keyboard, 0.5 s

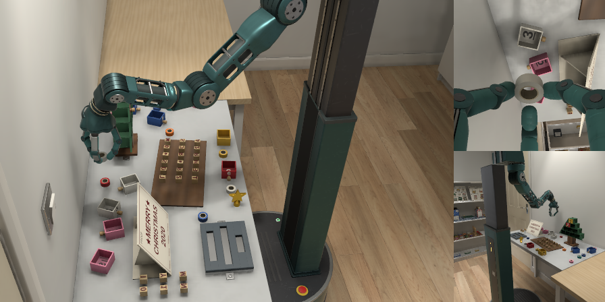R -327 989 1128, -1 98 -21, 84 -10 -53, 27, tips 0 -25 152, 21 12 151, -14 8 149. Base. Camera 1228, 3 64 76, 100 -4 0

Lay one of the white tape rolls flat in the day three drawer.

> f52 x15
